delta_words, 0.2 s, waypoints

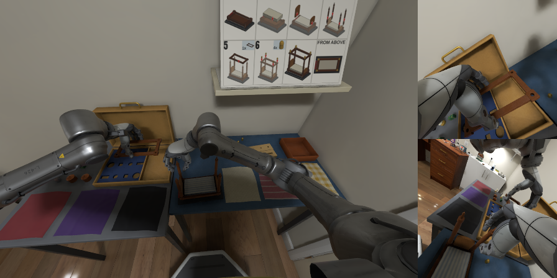R -123 493 324, -7 99 -7, -100 -7 3, 30, tips 15 28 134, 26 74 136, 7 74 135, -11 43 71. L -309 449 404, 11 99 1, 6 0 -100, 82, tips 10 0 133, 25 -98 135, 7 -99 135, -11 -99 131. Base. Head -4 45. Camera 640, 0 71 70, 100 0 0

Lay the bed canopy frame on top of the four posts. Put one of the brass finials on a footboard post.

R up 24 open 1t500500501i500500500m500500500r500500499 L up 24 tipaway 0 close 15t499488501i499507500m500502500r500501500 B500500500
